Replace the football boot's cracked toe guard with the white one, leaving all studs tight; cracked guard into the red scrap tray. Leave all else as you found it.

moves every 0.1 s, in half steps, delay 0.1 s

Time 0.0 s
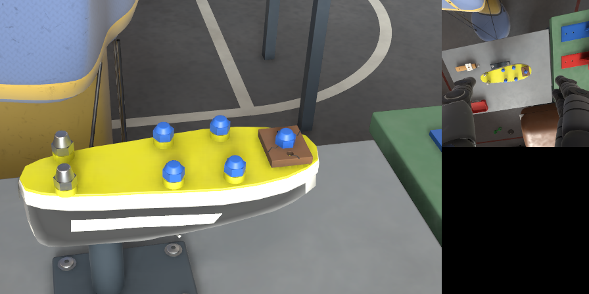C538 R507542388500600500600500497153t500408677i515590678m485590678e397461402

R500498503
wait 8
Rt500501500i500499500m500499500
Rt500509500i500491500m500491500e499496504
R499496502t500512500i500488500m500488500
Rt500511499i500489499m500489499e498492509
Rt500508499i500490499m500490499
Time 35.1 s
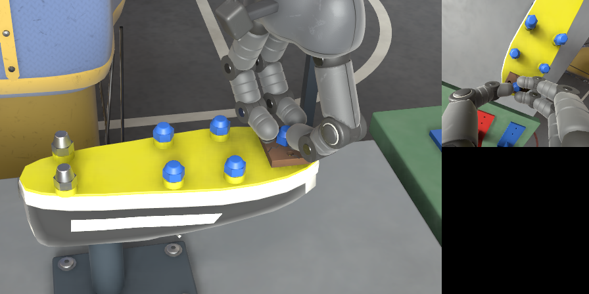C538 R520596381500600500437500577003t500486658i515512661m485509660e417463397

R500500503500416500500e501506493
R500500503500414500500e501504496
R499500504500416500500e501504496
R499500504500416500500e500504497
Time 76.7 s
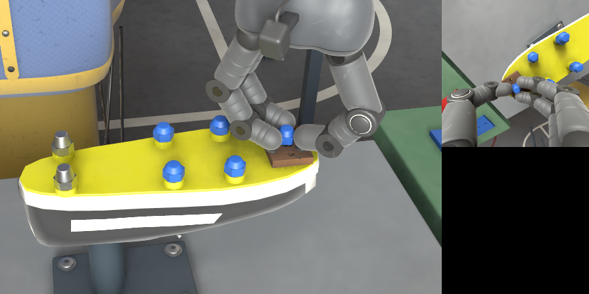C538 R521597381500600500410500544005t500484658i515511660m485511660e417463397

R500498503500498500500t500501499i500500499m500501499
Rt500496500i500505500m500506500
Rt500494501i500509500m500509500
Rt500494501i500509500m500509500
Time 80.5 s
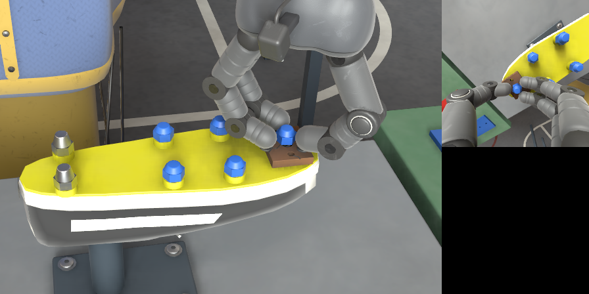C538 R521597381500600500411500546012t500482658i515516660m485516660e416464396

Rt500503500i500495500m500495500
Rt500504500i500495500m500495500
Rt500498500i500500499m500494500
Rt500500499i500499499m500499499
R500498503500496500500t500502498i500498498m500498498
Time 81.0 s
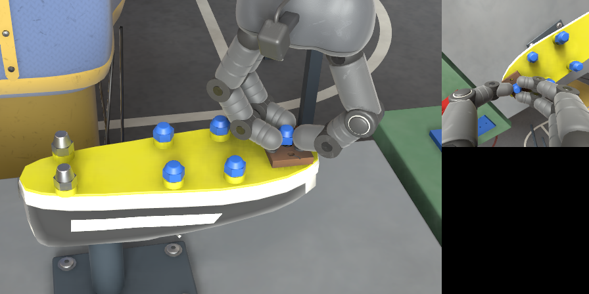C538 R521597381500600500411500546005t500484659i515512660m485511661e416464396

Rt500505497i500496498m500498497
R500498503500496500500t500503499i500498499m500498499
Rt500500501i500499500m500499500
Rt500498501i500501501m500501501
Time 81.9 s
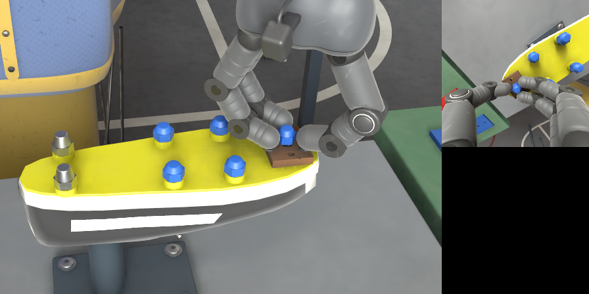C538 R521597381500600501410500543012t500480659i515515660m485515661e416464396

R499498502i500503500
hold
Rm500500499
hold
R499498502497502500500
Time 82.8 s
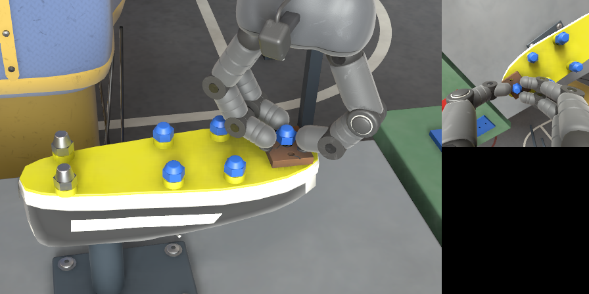C538 R521597380500600500411500546011t500483658i515516660m485516660e417464396

Rt500503500i500495500m500495500
Rt500503500i500495500m500495500
Rt500499500i500495500m500495500
Ri500501500m500494500
Rt500501499i500499499m500499499
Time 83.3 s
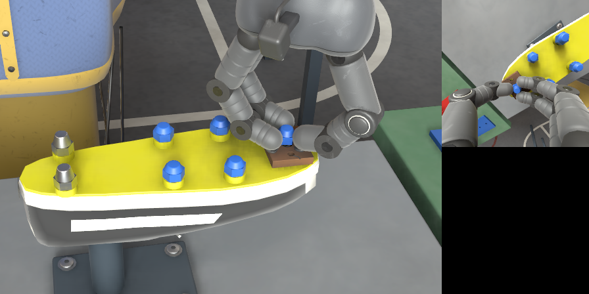C538 R521597381500600500411500546005t500484659i515511661m485512661e417464396

R499498502500498500500t500504498i500498498m500499498
R500498500500496500500t500506497i500496498m500498497
R502498501500496500500t500504499i500497499m500498499
Rt500501500i500499500m500499500
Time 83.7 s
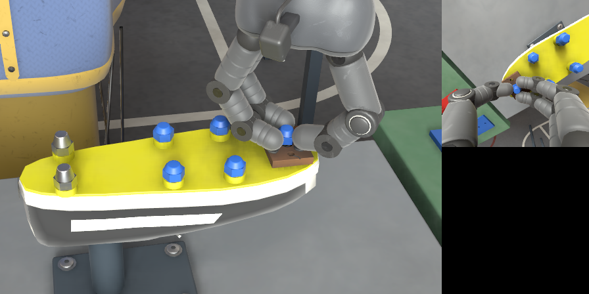C538 R521597381500600500410500544004t500485658i515510660m485512660e416464396

R499498502500498500500t500497501i500502501m500500501
Rt500496500i500503500m500502500
Rt500495500i500504500m500503500
Rt500495500i500505500m500505500
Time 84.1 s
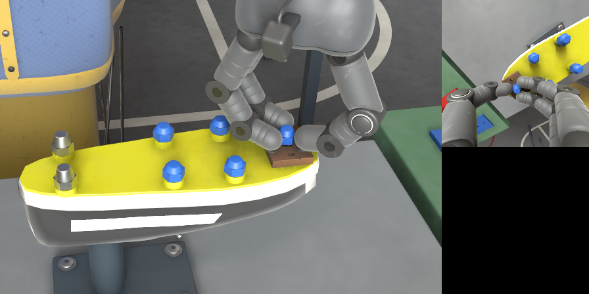C538 R521597381500600500410500543008t500482659i515512660m485513661e417463396

Rt500496500i500508500m500509500
Rt500498500i500506500m500509499
Rm500505500
Rm500501500
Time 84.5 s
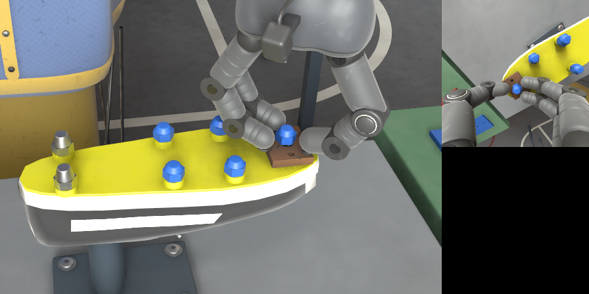C538 R521597380500600500410500543020t500478659i515520660m485521660e417464396

Rm500499500
hold
R499498504500504500500m500499500
R499498504500506500500t500505500i500495500m500496500
Rm500495500
R500496503500502500500t500505500i500495500m500495500
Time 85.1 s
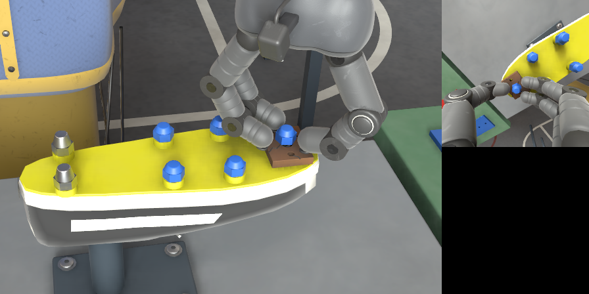C538 R520597381500600500411500545017t500480659i515518660m485519660e416464396

Rt500503500i500495500m500495500
Rt500503500i500495500m500495500
Rt500499500i500495500m500495500
Ri500495500m500495500
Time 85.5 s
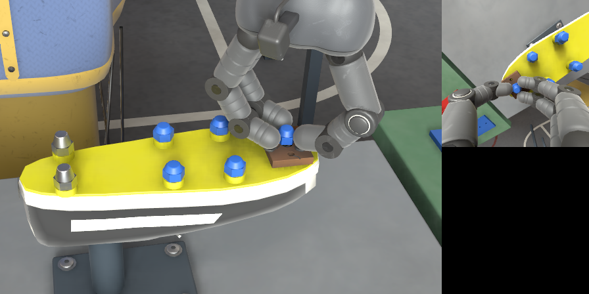C538 R521597381500600500411500546007t500484659i515513661m485513660e416464396

Ri500500499m500495500
Rt500501499i500499499m500499499
R502498501500496500500t500503498i500498498m500499498
Rt500504498i500496498m500498498
R500498503500496500500t500503499i500497499m500498499
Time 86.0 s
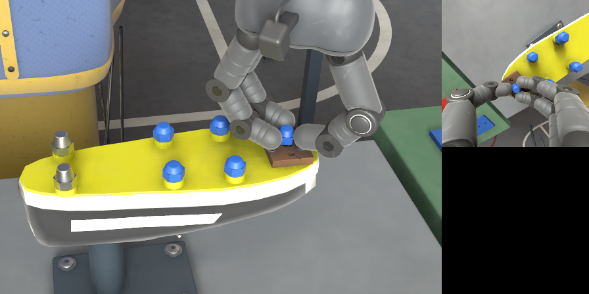C538 R520597381500600500410500544005t500483658i515511660m485511660e416464396

Rt500500501i500499500m500499500
Rt500498500i500501500m500501500
Rt500496500i500503500m500502500
Rt500495500i500504500m500504500
Rt500495500i500505500m500505500
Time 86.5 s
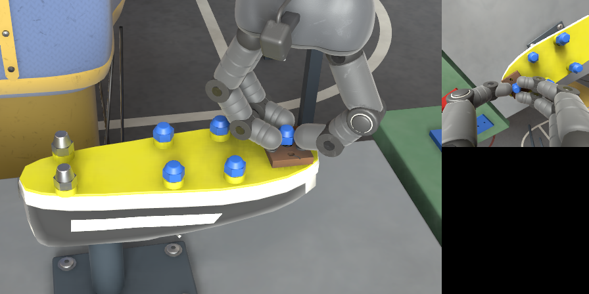C538 R521597381500600500410500543009t500481658i515513660m485512660e416464396

Ri500509500m500509500
Rt500499500i500506500m500507500
Rm500504500
hold
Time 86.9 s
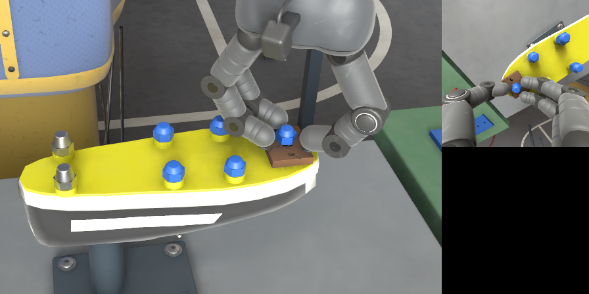C538 R521597381500600500410500543020t500477658i515520660m485519660e416464396

hold
R500498500498502499500
R500498500498504499500t500506500i500495500m500496500
R500498500500504500500m500495500
Rt500505500i500495500m500495500
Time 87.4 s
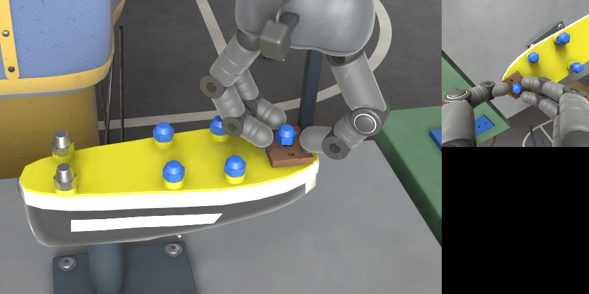C538 R521597381501600500411501545019t500479658i515520660m485520660e416464396

Rt500504500i500495500m500495500
Ri500495500m500495500
Rt500503500i500495500m500495500
Rt500498500i500494500m500494500
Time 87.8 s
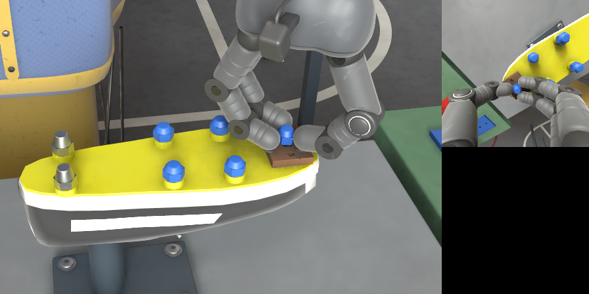C538 R521597380500600500411500545006t500485659i515513661m485514661e416464396

Ri500499499m500494499
Rt500501499i500499499m500498499
R500500500500498500500t500504498i500499498m500498498
R502500501500496500500t500506497i500497498m500497497
R502498501499496502500t500504498m500497498
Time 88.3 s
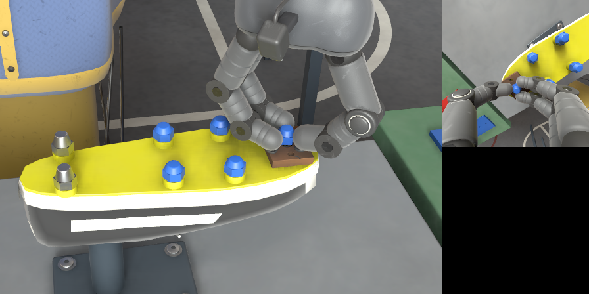C538 R520597380500600500411500545005t500484658i515511660m485512661e416464396

Rt500501500i500499500m500499500
Rt500498501i500501501m500501501
R499498502t500496501i500503501m500502501
Rt500495500i500504500m500503500
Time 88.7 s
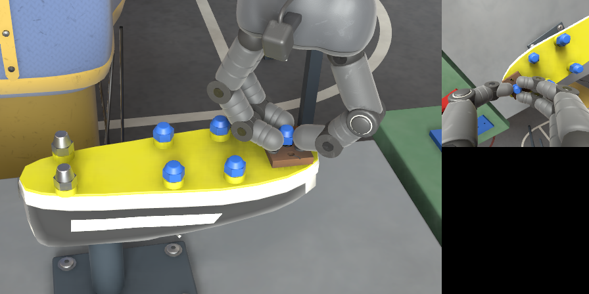C538 R521597380500600500410500543007t500484659i515512661m485513661e417464397

Rt500494500i500505500m500504500
Ri500508500m500509500
Rt500498500i500506500m500509499
Rm500508499
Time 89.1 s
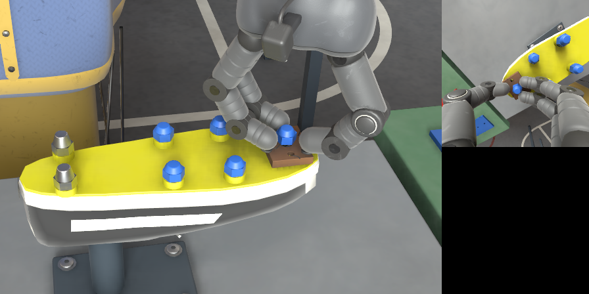C538 R521597380500600500410500543019t500478659i515519661m485520661e417464397

Rm500503499
Rm500499500
Rm500497500
R500498503500502500500
R499498504500504500500t500504500i500495499m500496500
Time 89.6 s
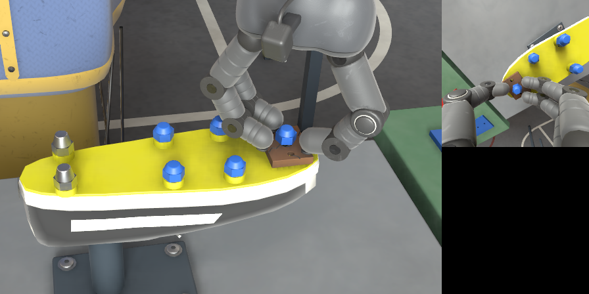C538 R521597380500600500410500544021t500478659i515520661m485522660e417464396

Rt500505500m500495500
R500498503500502500500i500495500m500495500
Rt500503500i500495500m500495500
Rt500503500i500495500m500495500
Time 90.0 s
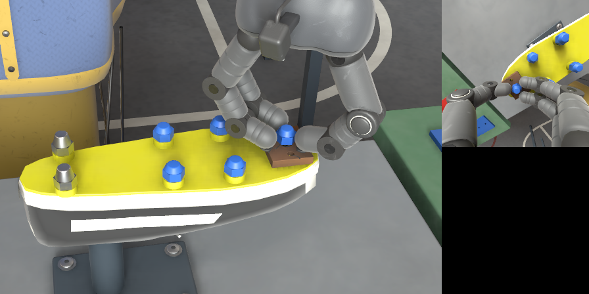C538 R521597381500600500411500545012t500482659i515516660m485517660e417464396

Rt500503500i500495500m500495500
Rt500504500i500495500m500495500
Rt500499500i500501500m500495500
R499498502500498500500m500495500
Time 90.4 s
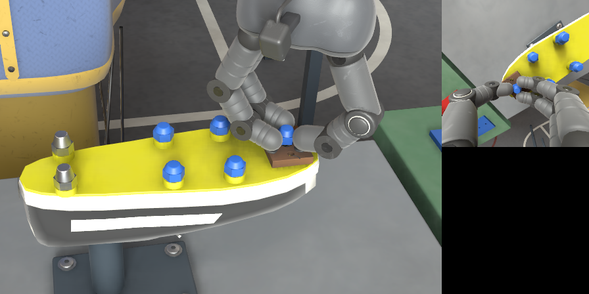C538 R521597381500600500411500546005t500485659i515511661m485512661e417464396

Rt500502499i500498499m500499499e500498503
R499498502500496500500t500505498i500495498m500499498
Rt500505497m500498497
Rt500502498i500499499m500500499
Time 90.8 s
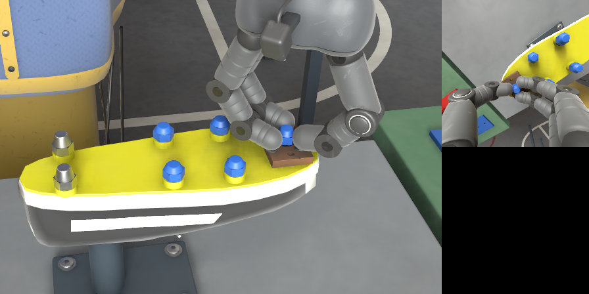C538 R520597381500600500410500544004t500485659i515511660m485511660e417463397

Rt500497500i500506500m500505500
Rt500494500i500510500m500509500
Rt500494500i500510500m500509500
Ri500506500
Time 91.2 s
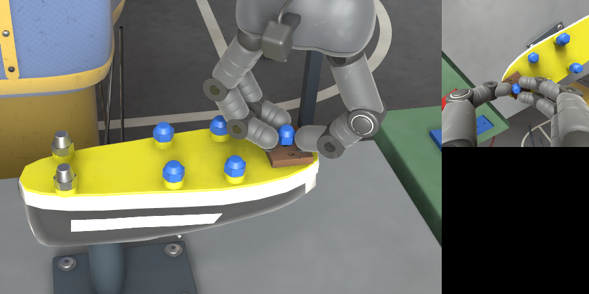C538 R520597381500600500410500544016t500480659i515519660m485518660e417463397

Ri500502500
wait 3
R502498501
R503498502498504499500t500505500i500496500m500496500
Rt500506500i500495500m500495500
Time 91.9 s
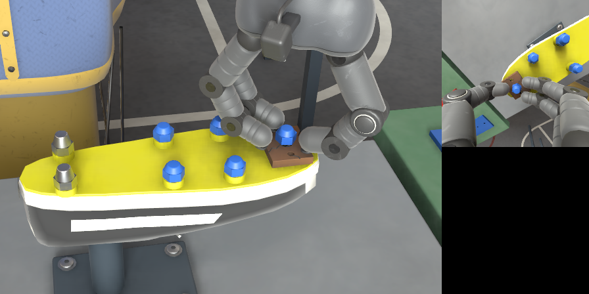C538 R521597380500600500410500544021t500478658i515521660m485521660e417463397

R499498502500502500500i500495500m500495500
Rt500504500i500495500m500495500
Ri500495500m500495500
R500498503t500503500i500495500m500495500
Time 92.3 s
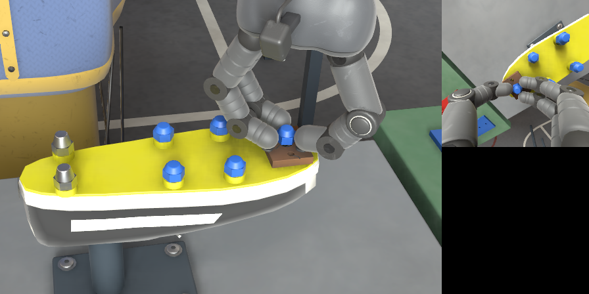C538 R521597380500600500411500545009t500484659i515515660m485516660e417463397

Rt500498500i500495500m500495500
Ri500500499m500495500
R500498503500498500500i500501500m500494500
Rt500503499i500498499m500499498
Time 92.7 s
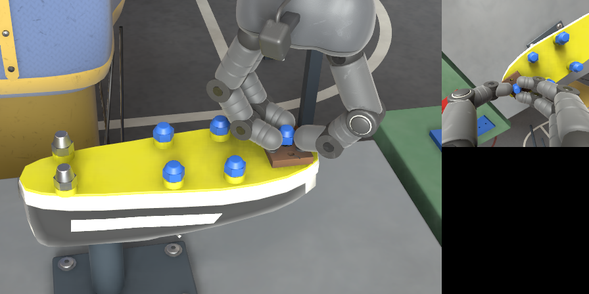C538 R521597381500600500411500545006t500483659i515512660m485511661e417463397

R502498501500498500500t500505498i500496498m500498497
R502498501500496500500t500505498m500498497
Rt500501499i500499499m500500499
Rt500496500i500505500m500505500
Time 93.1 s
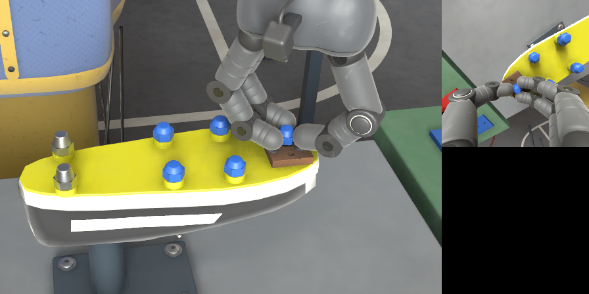C538 R521597381500600500410500543004t500485658i515512660m485511660e417463397

Rt500493500i500508500m500509500
R499498502t500493501i500508500m500509500
Ri500506500
Rt500499500i500502500m500502500
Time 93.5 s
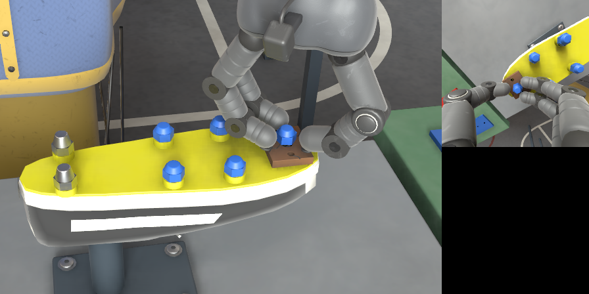C538 R521597381500600500410500543019t500479659i515519660m485520660e417463397

hold
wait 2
R499498502500504500500
R499498502500508500500t500505500i500496500m500496500
R499498502500508500500t500506500i500495500m500495500
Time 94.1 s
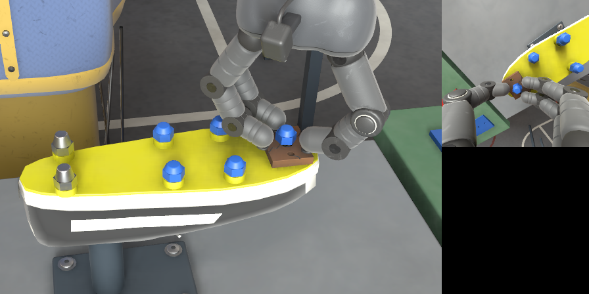C538 R521597381500600500411500545020t500478658i515520660m485521660e417463397

Ri500495500m500495500
Rt500503500i500495500m500495500
Rt500503500i500495500m500495500
Rt500498500i500495500m500495500
